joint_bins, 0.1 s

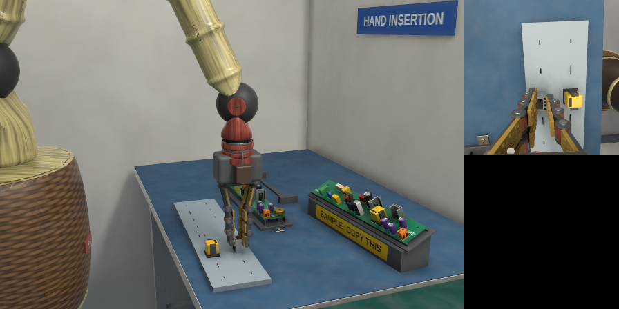R joints 7 19 40 96 0 25 72, 524 -60 47, -1 0 -100, -98 -20 1, 13. Torso joints 266. Base. Camera 450 -993 466, 7 97 -25, 100 -7 -2

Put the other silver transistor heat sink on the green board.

128 126 127 129 128 130 128 15 128 128 128 128
